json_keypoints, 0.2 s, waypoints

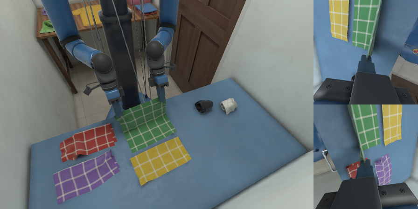R 393 -113 879, 43 4 -90, 90 8 43, 2. L 374 96 879, 42 4 -91, -90 -8 -42, 2. Base. Camera 801 -94 1444, -57 22 -79, 33 94 2
{"right": {"points": [341.5, -117.8, 987.5, 383.0, -114.1, 874.5, 402.5, -112.4, 883.8]}, "left": {"points": [323.6, 92.1, 988.0, 364.5, 95.5, 874.7, 384.2, 97.2, 884.0]}, "base": [0.0, 0.0, 0.000]}

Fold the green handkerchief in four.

{"right": {"points": [318.9, -120.9, 958.5, 350.0, -118.6, 842.2, 369.1, -116.9, 849.1]}, "left": {"points": [300.1, 90.4, 958.3, 331.2, 93.8, 842.0, 350.0, 95.5, 848.8]}, "base": [0.8, 0.0, 0.000]}
